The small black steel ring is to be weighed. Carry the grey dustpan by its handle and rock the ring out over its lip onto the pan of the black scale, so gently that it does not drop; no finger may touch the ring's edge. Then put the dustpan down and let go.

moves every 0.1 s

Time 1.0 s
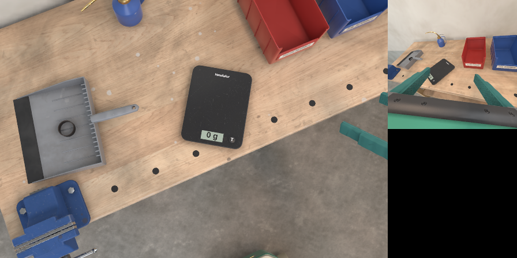C579 R592689297439557555578533553128e643730206

R500500500500500500460
R496501501500499500460
R490503501500498499460
R480506502501495499468
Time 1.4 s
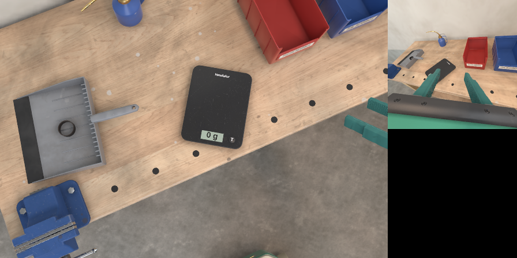C579 R589690297438557554577532555057e642731207

R470510503502492498500
R459513505503489497500
R451515505503487497500
R448517505503486497500
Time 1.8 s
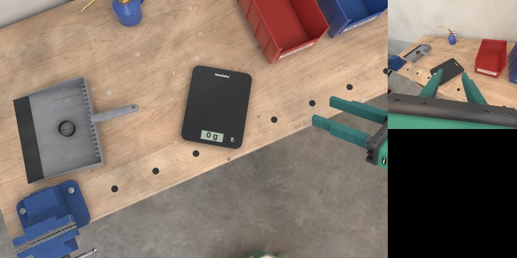C579 R571696299432558545568527569056e637733212

R448518506503486497500
R448517506503487496500
R448517505503487496500
R447517505503486497500
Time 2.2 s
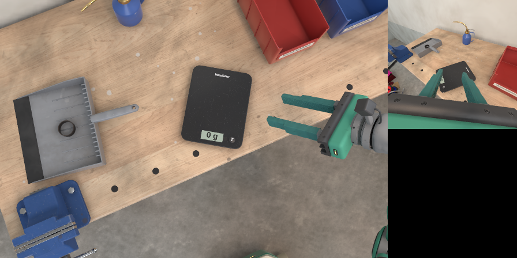C579 R548704301427560533553520582056e629735221

R448517506503486497500
R448517506503487497500
R449518505503487497500
R449518505503486497500
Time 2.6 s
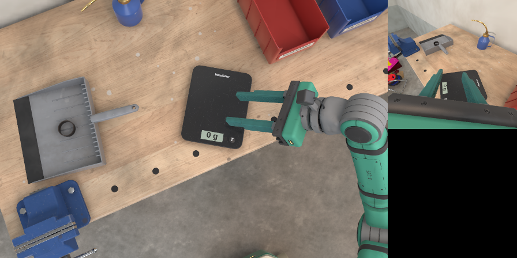C579 R526711303424562520536514592056e620734231

R449517505503486496500
R448517505503487496500
R449517505503487497500
R449518505503487497500e470494523
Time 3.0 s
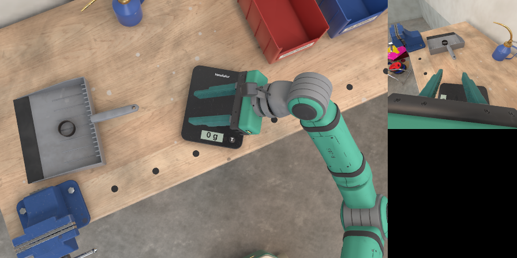C579 R503719305425566506516509598056e610730242

R449518506503487497500e468492524
R449517506504487497500e467489524
R450517506504487497500
R450517505503486497500
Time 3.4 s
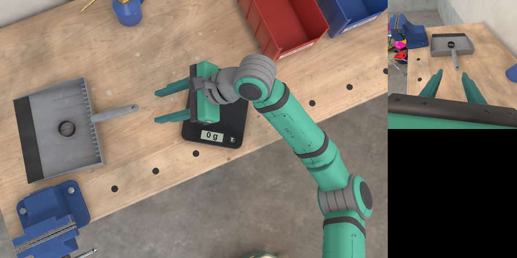C579 R481727308429570494496504600056e595726252

R450517506503487497500
R454516506503488497500
R460515505503489497500
R469511504503492498500
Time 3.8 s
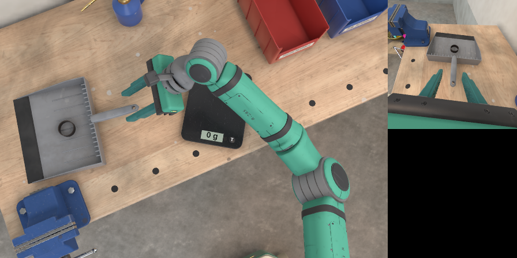C579 R462734310434573484477501597056e579718261

R479506503502495499500
R490503502
hold
hold
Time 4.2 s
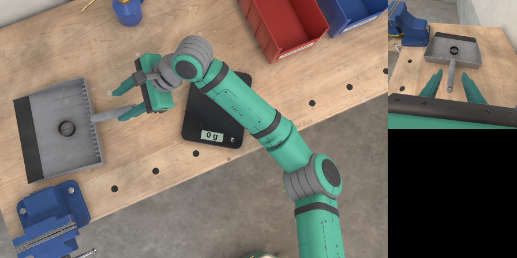C579 R458735310435574483475500597056e573716263

R499500500
R497505499
R493510498
R487519497
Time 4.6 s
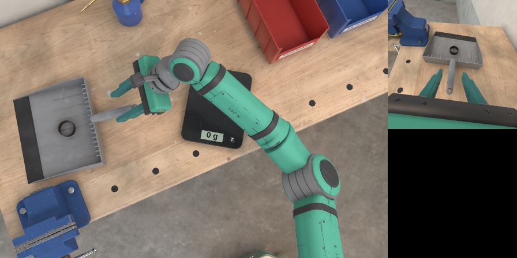C579 R456738310435574483475500597056e573717262

R482526495
R479529494
R479527495e485513494
R481523495
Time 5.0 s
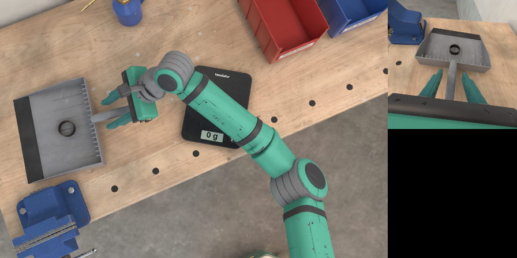C579 R447750307435574482475501597056e567721260

R485518496
R491511498
R495506498
R498502500
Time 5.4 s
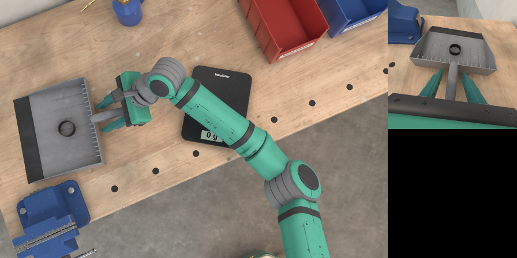C579 R444754306435574483475500597056e564724259

hold
hold
R500500500500500500460
R500500500500500500460
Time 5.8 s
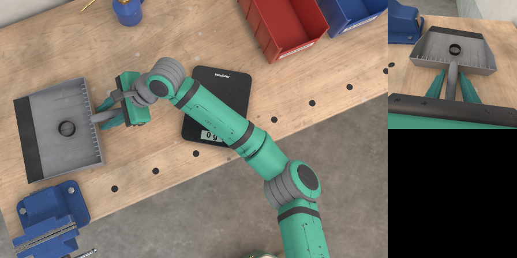C579 R444754306435574483475500597026e564724259

R500500500500500500460
hold
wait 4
R500495500
R500489500500500501500
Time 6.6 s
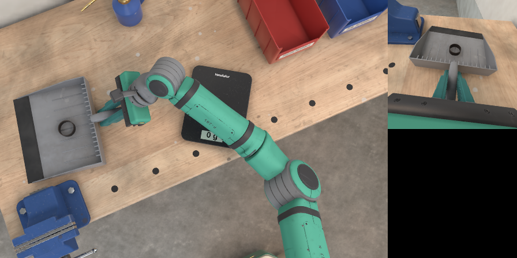C579 R444753306435574483475500597022e564723259

R499479500500500503500
R499474500499500504500
R500476500499500504500
R500484500499500503500
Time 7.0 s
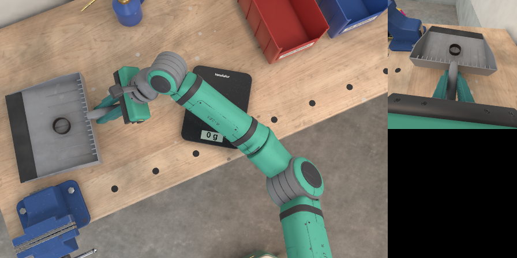C579 R444744306433572483475500597022e564721261

R500492500
hold
hold
hold
R505499498500501502500
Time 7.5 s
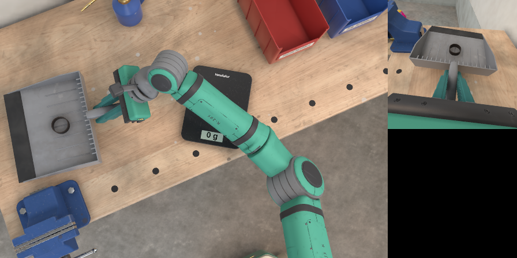C579 R444743306432571482475500597022e564720261

R511499497500503502500
R520498495499505501500
R528498493499506500500
R538498491499509501500e534522482
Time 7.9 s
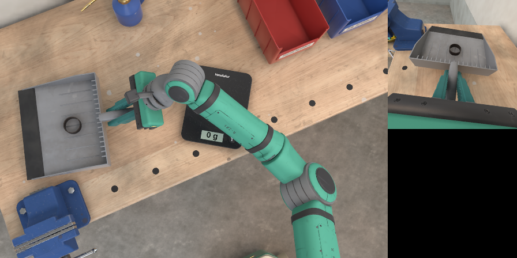C579 R454743304431572489484500599022e573725258

R545498489499511501500e538527476
R550498487499512501500e540527472
R552499486499512501500e539525469
R553500487499512501500e536525466
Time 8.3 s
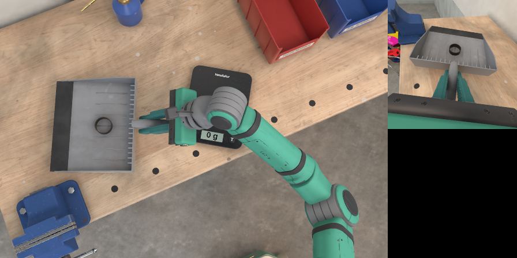C579 R476742299430571502503500600022e591736246

R553500487499512500500e532524465
R553499487499513500500e528523463
R553499487499513500500
R553498487499512500500
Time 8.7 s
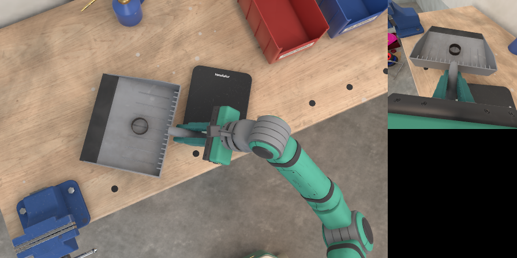C579 R499742293432572516524500597022e603746230

R553496487499512499500
R554493487499512497500
R554491487498512496500
R553489486497512495500
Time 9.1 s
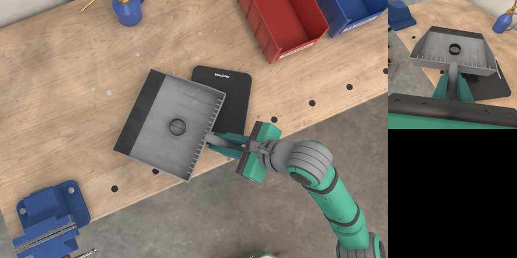C579 R522739288440576527542500591022e613750218

R553488486496513494500e530488487
R554489487496513494500e546473487
R555491487496512494500e558461482
R554494486495512495500e552464476
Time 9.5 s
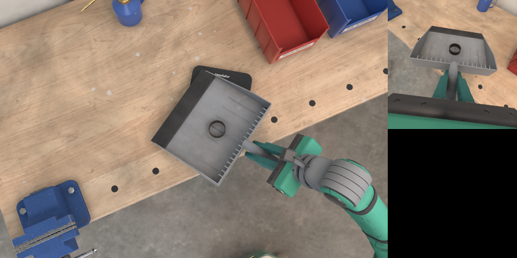C579 R545735282454583533558500581022e631740211

R552496486496512496500e542471472
R544498489497510497500e534477471
R535499491498508498500e522486475
R524499494499506499500
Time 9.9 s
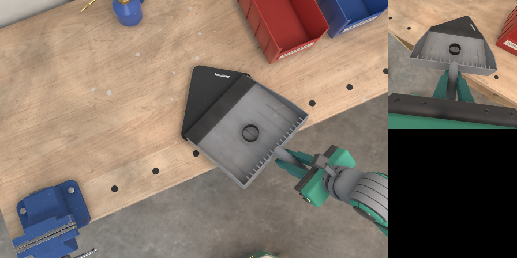C579 R563735277463586534569501572022e646730200

R515499496500504500500
R507499498
hold
R500499501501500500500
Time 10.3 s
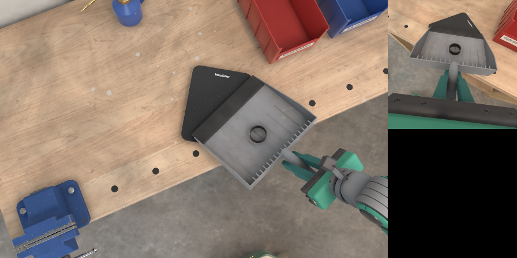C579 R566735276464587535571501570022e647730197

hold
R499498500
R498494502498500498500e509479513
R496490505495500495500e517456527
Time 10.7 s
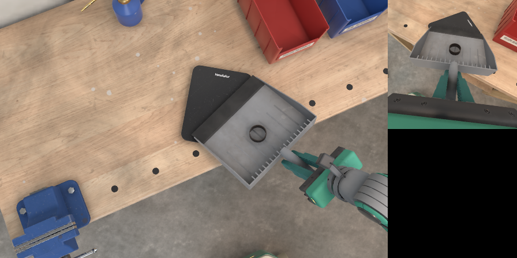C579 R565733277468589533571500570022e649726200

R495486507494500494500e516443535
R494484507494500494500e511443536
R494485506494500494500e505451531
R495488505496500496500e501461525
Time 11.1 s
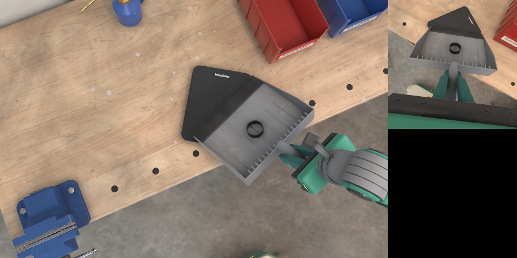C579 R563727280477594523571500570022e654702215

R497492504497500497500e501471515
R498494503498500498500e500477511
R498492502497500497500e497479514
R497488503496500496500e493473521
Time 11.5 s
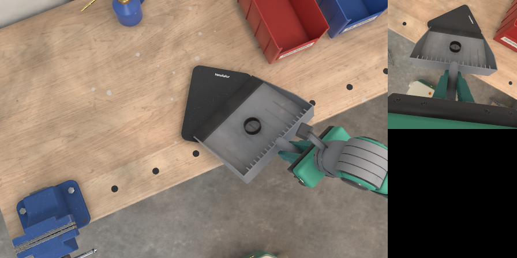C579 R561724281481596519571500570022e653691221

R492483509493500493500e488452531
R488482512493500493500e483447535
R497496503499501499500
R508510492505500505500
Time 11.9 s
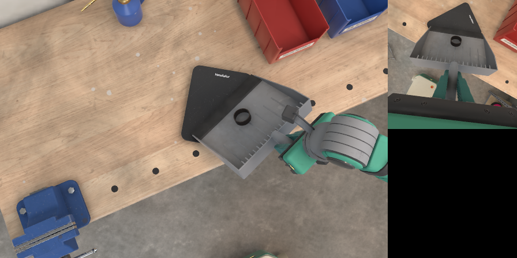C579 R560720283486598514572500570022e649676230

R503502498502500502500
R491488508495500495500
R495494504498500498500
R507509493505500505500
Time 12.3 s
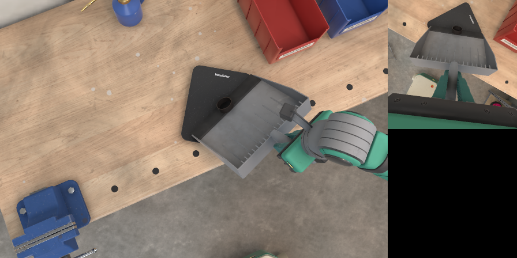C579 R559720284487598513571500570022e649675232

R510510491
R502503496502500502500
hold
hold
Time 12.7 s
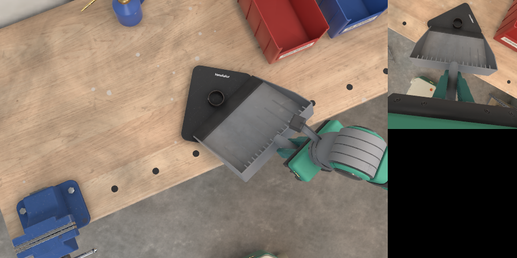C579 R560722282484598516571500570022e652680225

hold
hold
R502500499
R503500497501500501500
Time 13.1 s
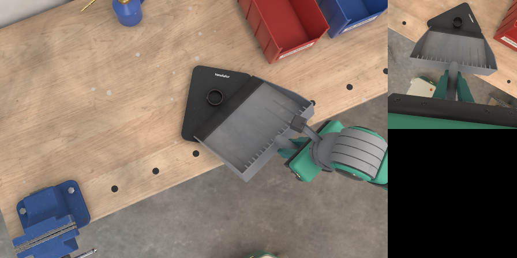C579 R561722282484597516571500570022e653680225

R506500494
R508500492501500501500
R511500489
R512500487501500501500
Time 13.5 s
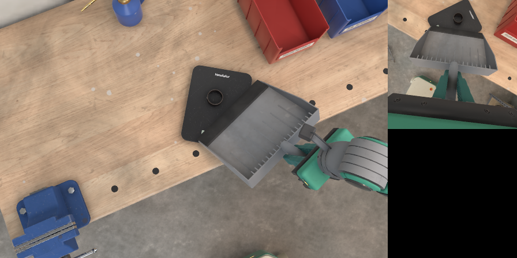C579 R565722278483597517571500570022e656682220

R513499487501500502500
R513497487502500502500
R511495488503500503500
R507492489504500504500
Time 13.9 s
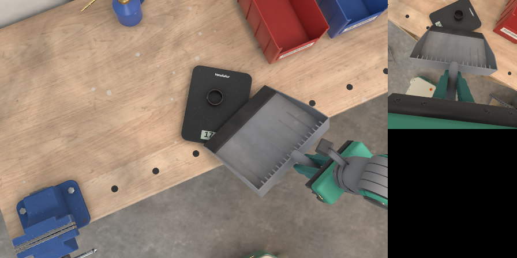C579 R570721272480596520571500570022e661684210

R497491495504498504500
R485491501504495504500
R470494508504492505500
R460496512504490505500
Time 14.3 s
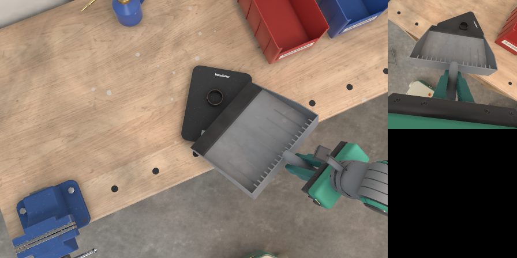C579 R561718273472593523565501576022e660687210

R452500515504489504500
R449503516504489505500
R448507516504488506500
R448510515504488507500
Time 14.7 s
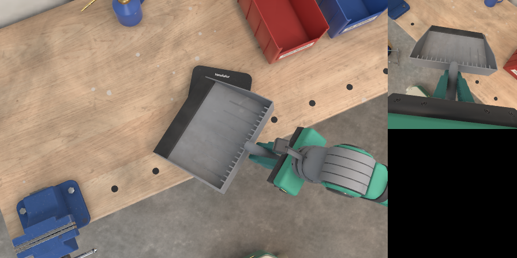C579 R540721280462590521550501586022e650690226

R448512515504488507500
R448514515504489508500e472525525
R448515515504489508500e471527522
R449514515504488508500e470526520
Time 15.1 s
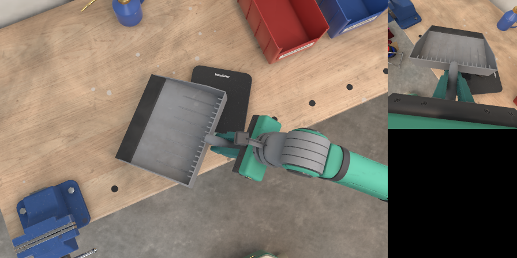C579 R517727286450585517534501594022e638699238

R450514515503488508500
R450514515503489508500
R449513515503489508500
R448513515502489508500
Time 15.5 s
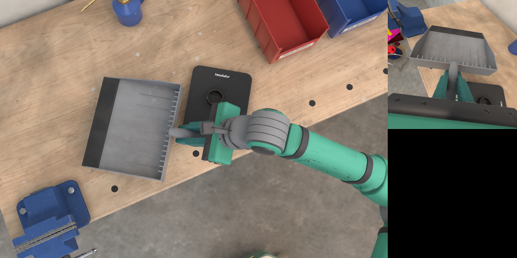C579 R495733292439579510517501599022e624707246

R449511515501488507500
R449510514501488506500
R450510515501489504500
R450511515501489503500
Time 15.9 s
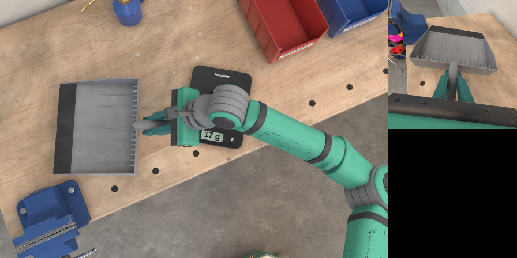C579 R473738298434575498498501600022e606710256

R451512514501489503500
R452514514501490502500
R455516514501490501500
R458517513501491501500
